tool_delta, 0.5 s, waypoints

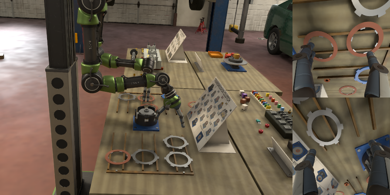R 160 729 1382, -4 100 1, -95 -4 31, 126, tips 0 -75 145, 12 75 147, -12 73 147. L 48 759 1804, 0 100 0, 14 0 99, 126, tips 0 76 145, 12 -74 147, -12 -74 146. Base. Camera 1650, 2 40 92, 100 -5 0

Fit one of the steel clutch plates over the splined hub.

R537441541505500499500t500500500i500500500m500500500 L500500500t500500500i500500500m500500500 B500500500
